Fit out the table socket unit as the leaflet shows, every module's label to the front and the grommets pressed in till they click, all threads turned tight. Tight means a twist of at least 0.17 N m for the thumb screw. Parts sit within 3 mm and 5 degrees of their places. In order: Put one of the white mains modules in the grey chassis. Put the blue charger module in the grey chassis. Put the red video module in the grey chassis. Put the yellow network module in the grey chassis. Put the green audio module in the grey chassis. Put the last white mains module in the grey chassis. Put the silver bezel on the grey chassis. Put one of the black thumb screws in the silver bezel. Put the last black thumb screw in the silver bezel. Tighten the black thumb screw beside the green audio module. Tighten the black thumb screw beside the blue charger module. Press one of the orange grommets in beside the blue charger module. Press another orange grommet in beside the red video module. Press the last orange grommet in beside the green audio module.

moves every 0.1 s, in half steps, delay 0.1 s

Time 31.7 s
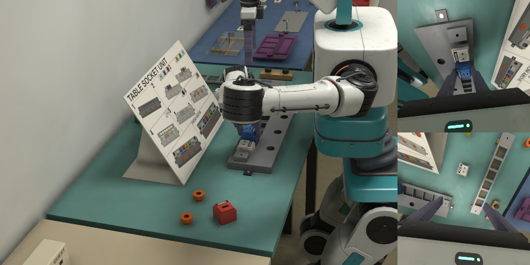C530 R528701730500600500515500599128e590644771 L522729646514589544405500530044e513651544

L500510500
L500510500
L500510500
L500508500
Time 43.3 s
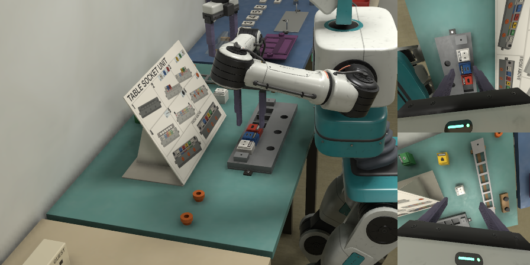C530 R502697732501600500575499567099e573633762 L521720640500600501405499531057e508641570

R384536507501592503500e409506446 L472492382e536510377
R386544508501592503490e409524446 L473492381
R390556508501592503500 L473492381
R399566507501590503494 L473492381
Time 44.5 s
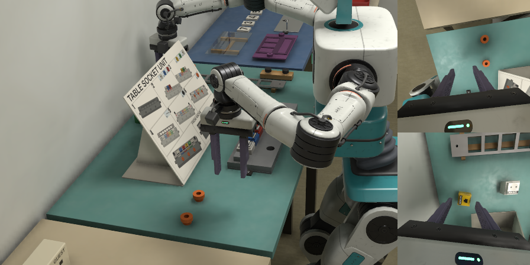C530 R459726735500600500586500449073e534650736 L505715569500600501405500531057e548658508

R500502500 L496500483
hold
hold
L500500500
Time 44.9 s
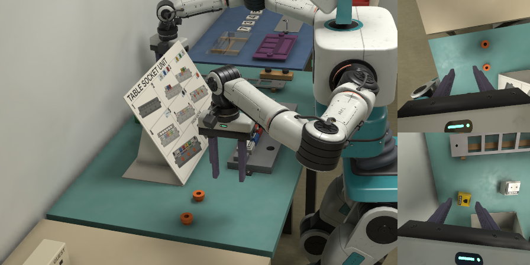C530 R459727735500600500586500449073e534650736 L504715567500600500405500531057e549658507

R500500500500502500500
R500498500500510500500
R501494503500524500500
R503492503500544500500
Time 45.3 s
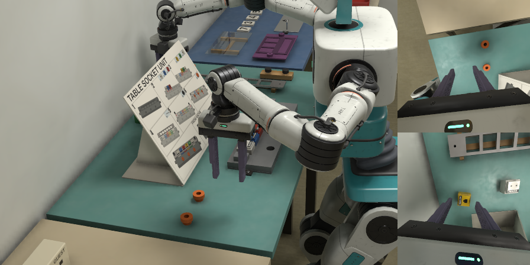C530 R459726735500600500583500444073e534650736 L504715566500600500405500531057e549658507

R507494505499562502500
R511494506499578502500
R514496508500588504500
R515498506500590504500e523496530
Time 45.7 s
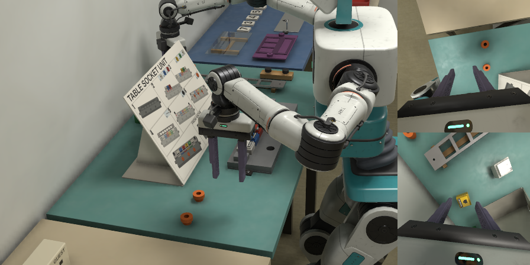C530 R461725736499600500545501411073e536648738 L504715567500600500405500531057e549658507

R512498507499590504500e520502527 Le501492503
R507500505497590503500
R502498501497590503500
R501498498496592500500
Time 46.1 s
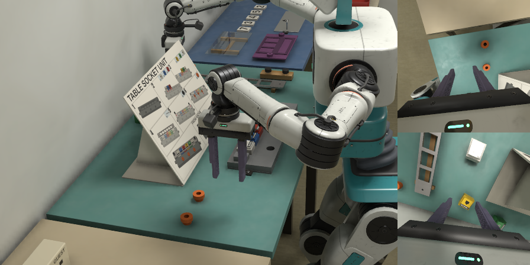C530 R463725737496600501479500402073e540647743 L504714567500600500405500531057e549657507

R497498497496592499500e494504493
R495500496497590497500
R493500495497590497500
R491500495497590497500
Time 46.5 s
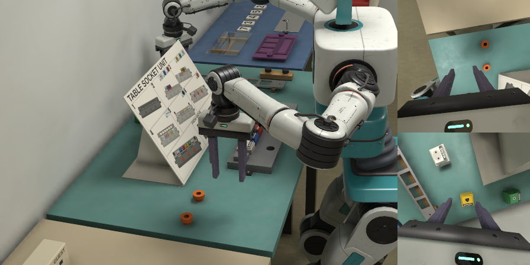C530 R463725736498600501422499438073e539647742 L504715567500600500405500531057e549657507

R491500496499590497500
R491500496499590497500e490510486
R491498496500590500500e492512493
R493500497500582500500e491506490
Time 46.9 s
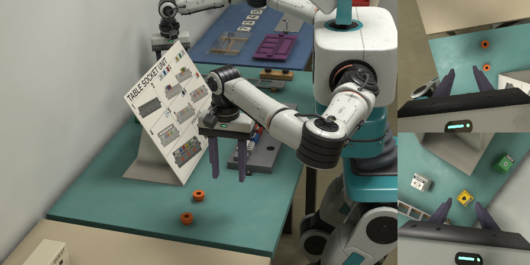C530 R461724735500600500400500502073e536648738 L504715566500600500405500531057e549657507

R495502496500570500500
R496504499500550500500
R498506499500532500500
R498510499500516500500
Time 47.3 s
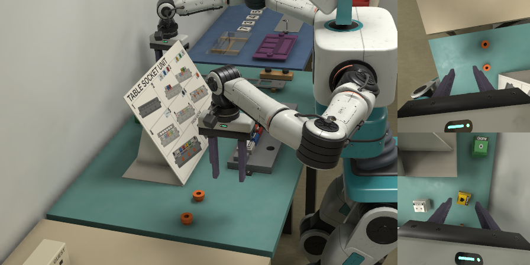C530 R460725735500600500411500546073e535649736 L504715566500600500405500531057e550657507

R498510499
R500508500500500500500
hold
hold
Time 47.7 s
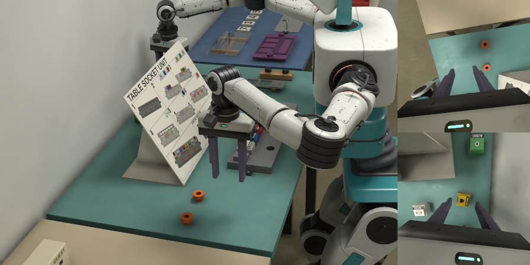C530 R459727735500600500414500551073e534650736 L504715567500600500405500531057e549657507

hold
R500510500
R502522501
R502538501
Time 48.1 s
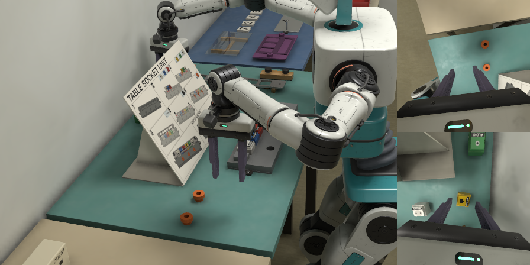C530 R460729735500600500414500550073e534651736 L504715567500600500405500531057e549657507

R502544501
R501536498
R500524500500500500460
R500510500500500500460
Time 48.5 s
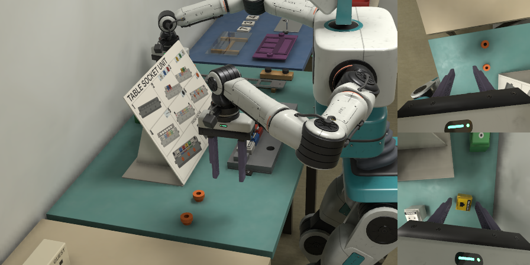C530 R460737735500600500414500550073e534655737 L504715567500600500405500531057e549657507

R500502500500500500460
hold
R500500500500500500460
R500500500500500500460
